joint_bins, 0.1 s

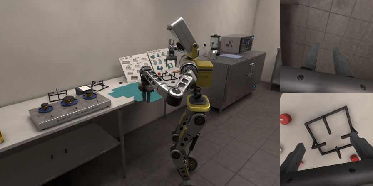R joints 83 111 -78 78 -89 95 -140, 194 -680 161, 0 -1 -100, 95 30 0, 94. L joints 56 72 -42 127 91 -108 102, 331 300 163, 0 0 -100, -77 63 0, 30. Torso joints 434. Base. Camera 146 1488 702, 18 -91 -37, -98 -18 -3

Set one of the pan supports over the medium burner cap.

126 125 129 124 128 127 146 125 128 128 128 128 128 128 128 69 128 128 128 128
